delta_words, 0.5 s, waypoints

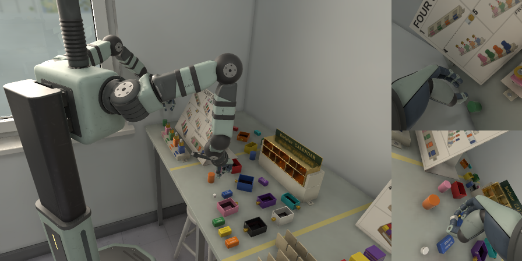R 119 645 854, 0 100 -1, 57 1 82, 2, tips 15 28 90, 15 48 92, 6 37 58, -8 34 52. L -145 584 1399, 0 100 -1, -91 0 -42, 22, tips 12 -22 105, 20 -57 106, 5 -57 105, -8 -33 56. Base. Camera 708, 1 46 89, 100 -2 0

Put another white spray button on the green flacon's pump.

R right 1 up 117 tipaway 0 close 2t500504499i501496498m500500497r500500497 L right 0 close 1t500500500i500500500m500499500r500500500 B500500500
